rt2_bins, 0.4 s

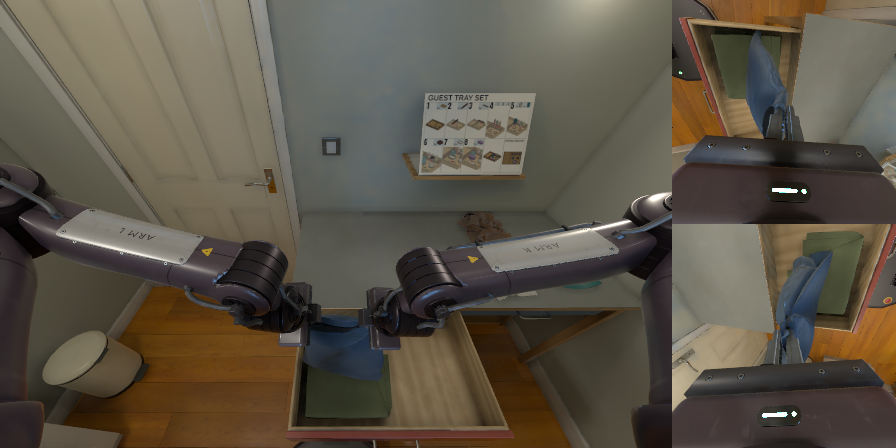R 371 -75 1112, 34 18 -92, -94 0 -35, 6. L 370 60 1132, 34 -17 -92, 94 1 35, 4. Base. Head 0 43. Camera 139 0 1645, 73 0 -68, 0 -100 0

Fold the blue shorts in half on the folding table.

0 112 128 113 128 134 128 239 112 128 113 128 133 128 242 128 128 128 128 128
